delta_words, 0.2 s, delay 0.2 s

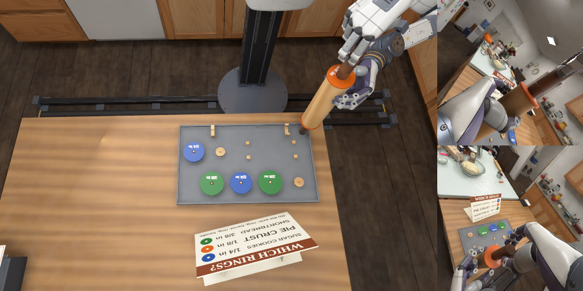R 289 461 382, 1 100 0, -79 1 -61, 25, tips 15 26 124, 24 65 125, 6 66 125, -10 42 56, -22 42 51. L 294 594 382, -98 0 -20, -20 1 98, 52, tips 16 -14 124, 25 -81 126, 7 -82 125, -10 -43 56, -22 -42 51. Base. Camera 880, 0 94 35, 100 0 0

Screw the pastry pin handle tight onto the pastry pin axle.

R near 2 ccw 26 open 13t500494500i500507500m500506500r500498506l501497505 L right 1 down 2 near 1 tipaway 0 close 14t501460488i497521496m500521495r500501500l500500500 B500500500
